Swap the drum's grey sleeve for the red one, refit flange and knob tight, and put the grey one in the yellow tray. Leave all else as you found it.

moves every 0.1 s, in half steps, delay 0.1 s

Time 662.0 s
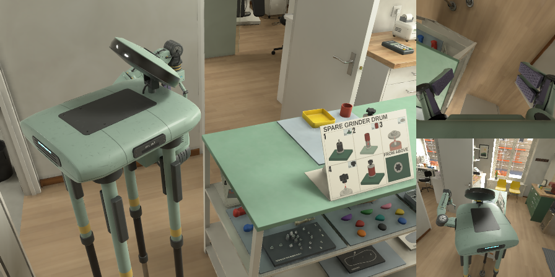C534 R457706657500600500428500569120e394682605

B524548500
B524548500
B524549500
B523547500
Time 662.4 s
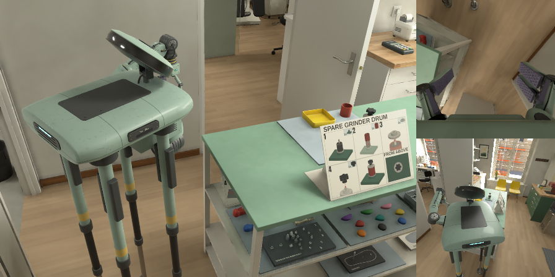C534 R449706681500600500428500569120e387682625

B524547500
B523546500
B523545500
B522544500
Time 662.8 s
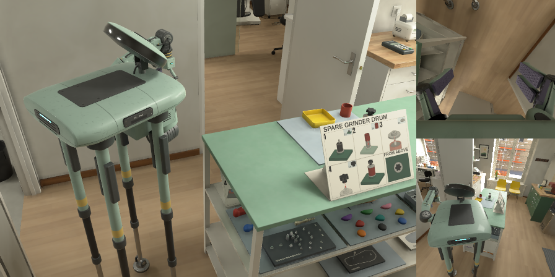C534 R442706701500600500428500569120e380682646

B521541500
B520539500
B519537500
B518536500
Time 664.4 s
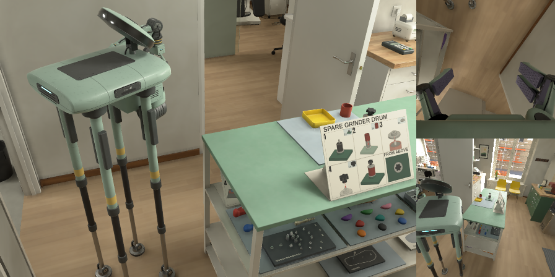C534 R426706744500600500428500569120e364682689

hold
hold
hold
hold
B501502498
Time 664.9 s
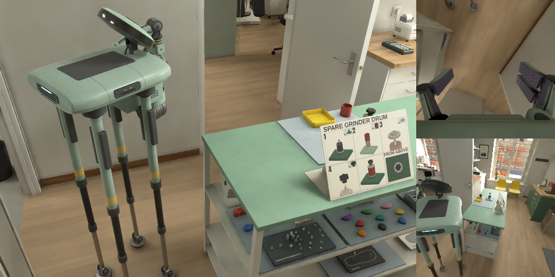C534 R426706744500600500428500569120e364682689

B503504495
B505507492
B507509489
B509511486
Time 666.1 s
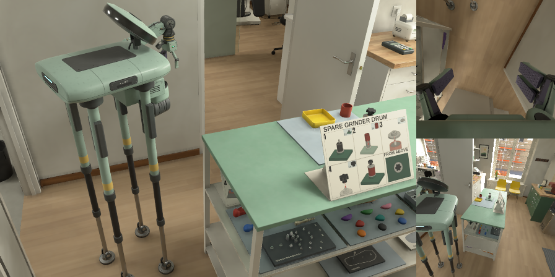C534 R446706758500600500439500579120e378682715

B524529463
B526531460
B527533458
B529535456
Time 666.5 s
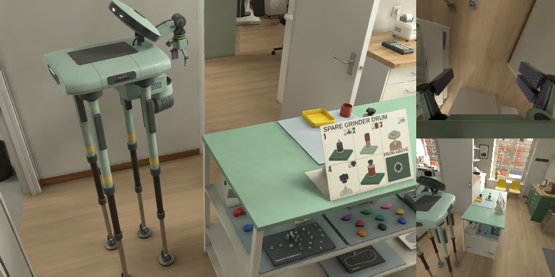C534 R462706767500600500448500585120e390682732

B529535455
B532537452
B532538451
B534540449
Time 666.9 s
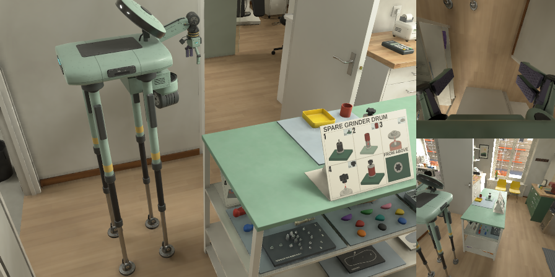C534 R482706775500600500459500591120e407682751

B534541448
B535541447
B536543444
B537544444
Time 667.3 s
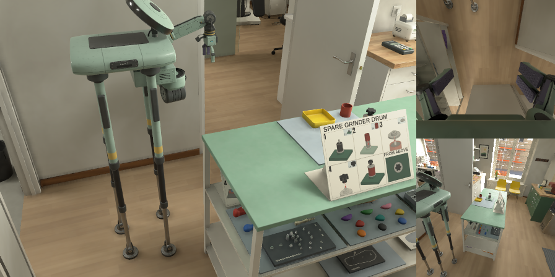C534 R507706782500600500474500597120e429682769

B538544443
B538544443
B538545442
B539547440
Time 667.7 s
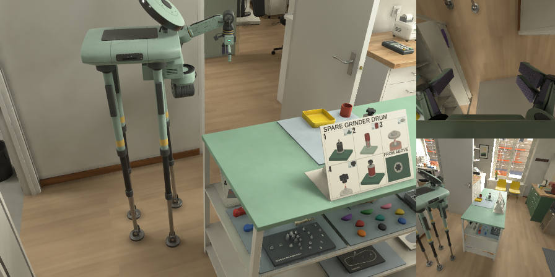C534 R534706784500600500490500600120e456682785

B539546441
B540546441
B541546439
B540546440
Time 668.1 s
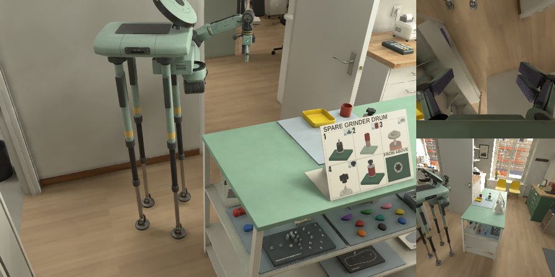C534 R567706781500600500510500600120e486681796

B539546441
B540547439
B540547439
B540547440
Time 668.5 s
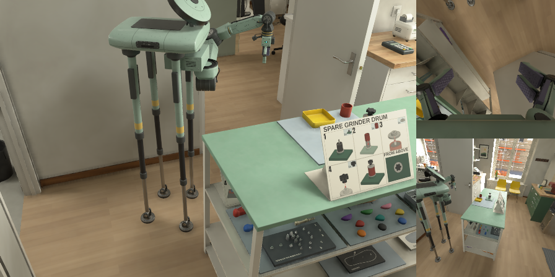C534 R591706775500600500525500597120e517682802

B539545442
B539545441
B538545442
B536543445
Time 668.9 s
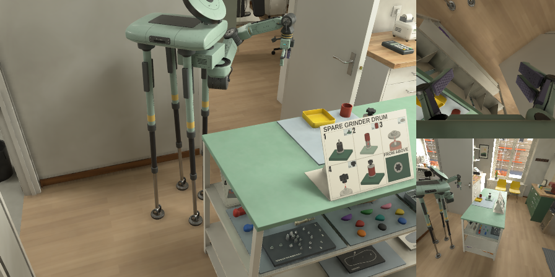C534 R620706761500600500542500591120e548682802

B536542446
B535541447
B534541448
B533539450
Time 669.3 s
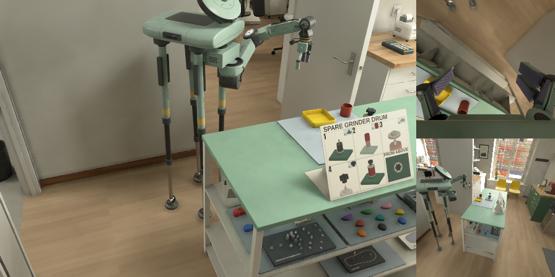C534 R639706748500600500554500584120e577682798

B531538452
B530536453
B530536454
B528533457
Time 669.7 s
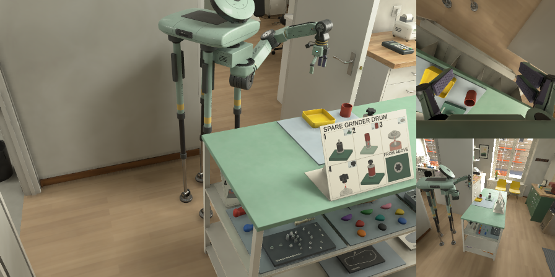C534 R658706731500600500567500574120e601682791

B526532460
B525530462
B524529463
B522527465
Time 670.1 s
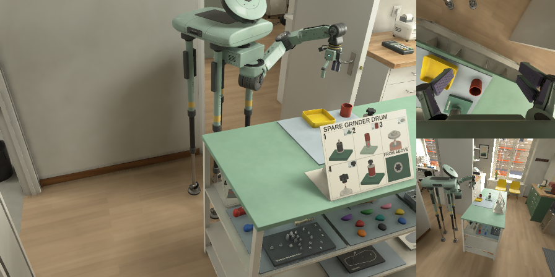C534 R669706718500600500574500567120e620681782

B520525469
B518523471
B517521473
B516519475
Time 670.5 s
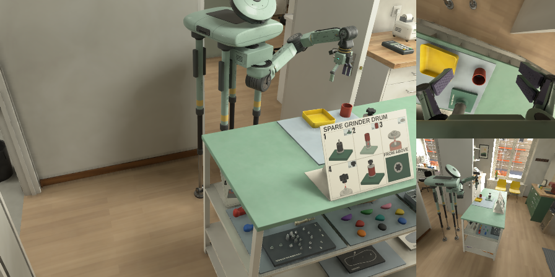C534 R677706706500600500580500561120e634682774

B514517479
B512515482
B510513485
B508511487
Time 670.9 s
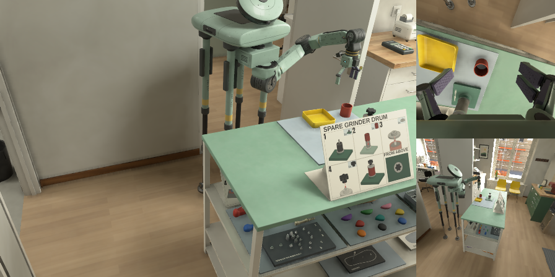C534 R682706697500600500583500556120e643682769

B506508489
B504506492
hold
hold
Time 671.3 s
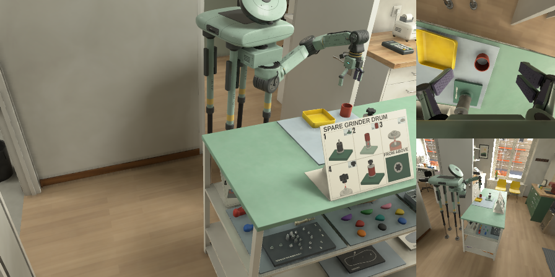C534 R684706693500600500585500553120e646682766

hold
hold
hold
R503492480500536500460e500482487
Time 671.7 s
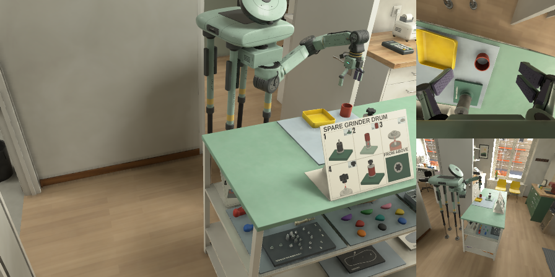C534 R684706693500600500585500553120e646682766

R505484459500574500460e515480467
R509478431500592500460e529480441
R513476413500592500460e542490422
R514476405500592500460e539484411
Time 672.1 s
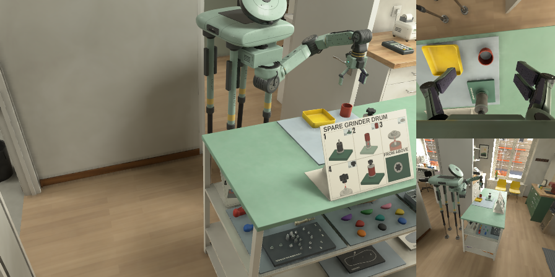C534 R686702681499600500600501499100e651678756

R514480398499594498462e538492407
R514486398499594498500e536498401
R516490397499594498500e534506398
R516494397499592498500e527506395
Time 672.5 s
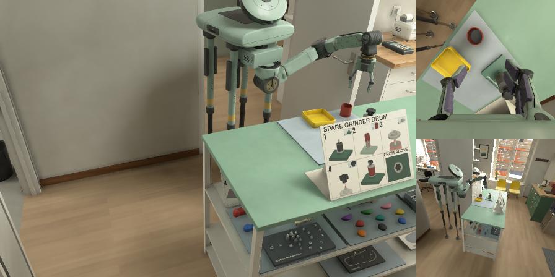C534 R689699660499600500577501437063e659677735

R513498396499592498500e518504397
R514504398499592498500e511504400
R515508402499592498500e504506405
R513518423499592498500e504514425
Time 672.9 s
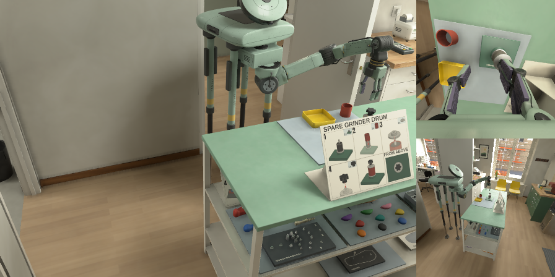C534 R692698641499600500530501405062e662678713

R508522450498586497500e505518456
R505516476498556497500
hold
R502500499
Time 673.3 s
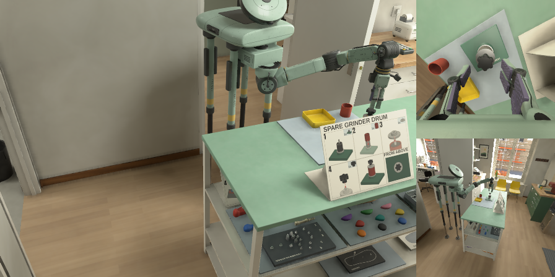C534 R693702632500600500481500402062e662680707

R502500499500500500500
hold
hold
R498518504e500498517
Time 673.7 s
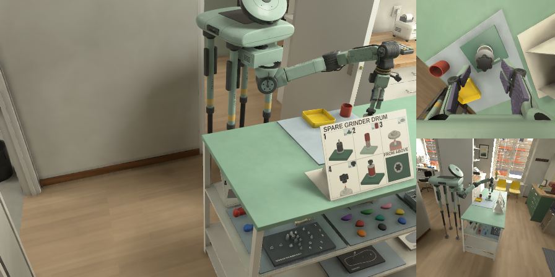C534 R693702632500600500481500402062e662680707

R499536506e502498526
R499550506e505508526
R501550502
R500540500
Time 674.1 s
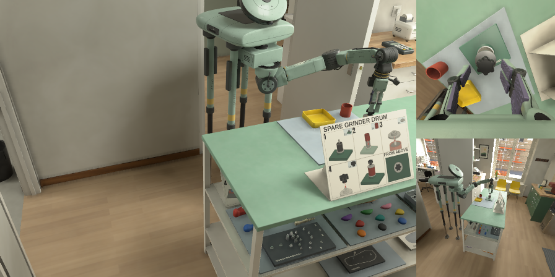C534 R693709633500600500481500402062e663682711

R500524500
hold
R500502500
R500500500500500500465
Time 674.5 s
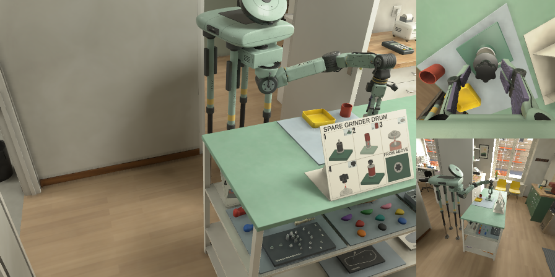C534 R693714633500600500481500402062e664684712

hold
hold
R500500500
hold
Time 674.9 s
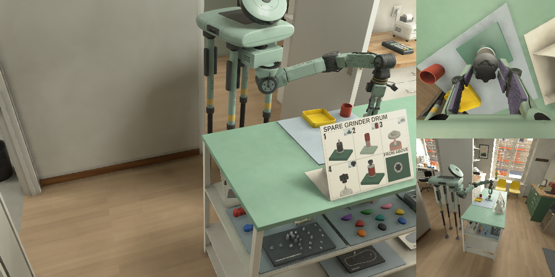C534 R693714633500600500481500402039e664684712

hold
hold
hold
hold
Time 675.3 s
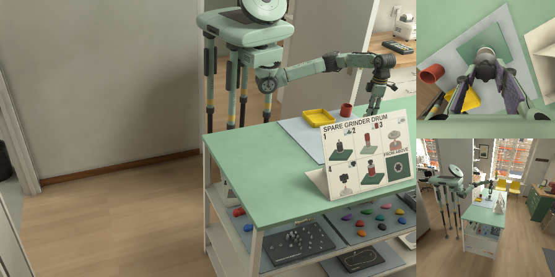C534 R693714633500600500481500402038e664684712

hold
hold
hold
R500500500500454500500e496490505
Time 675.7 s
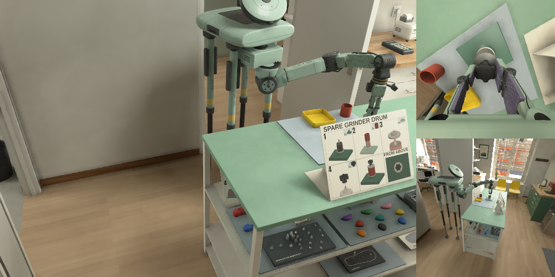C534 R693714633500600500481500402038e664684712

R500500500500408500500
R500500500500388500500e494482505
R500500500500384500500
R500498500500388500500e492482503
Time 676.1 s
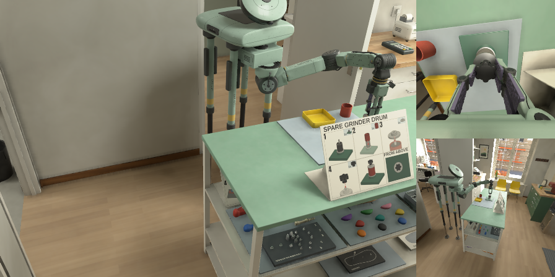C534 R693714633500600500541500409038e663681713

R500498500500386500500
R501498502500386500500e491478504
R501498502500386500500
R501498502500384500500e490476503
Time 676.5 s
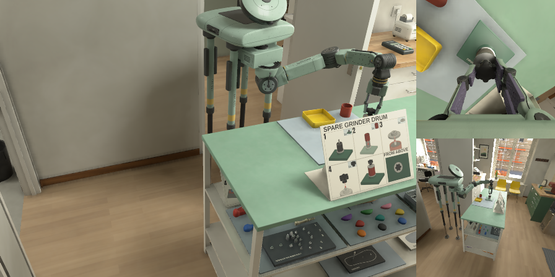C534 R693714633500600500595500467038e661677714

R498498501500386500500
R498496501500386500500
R498496501500386500500
R498496501500384500500
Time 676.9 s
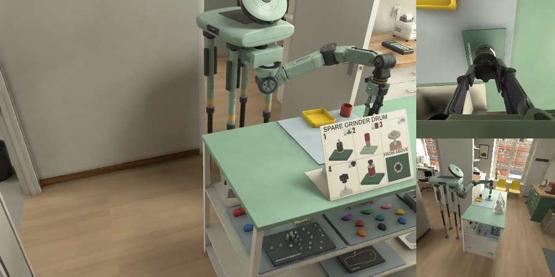C534 R693714633500600500589500546038e660674714

R498496501500384500500e500502500
R498496501500386500500
R498496501500388500500
R498496501500386500500e503504500
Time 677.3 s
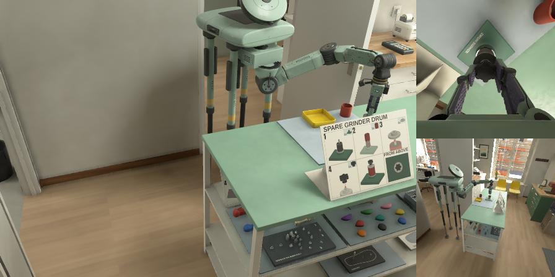C534 R693713633500600500517500599038e659673714

R498494501500386500500
R498494501500384500500
R498494501500386500500e499498498
R498494501500384500500
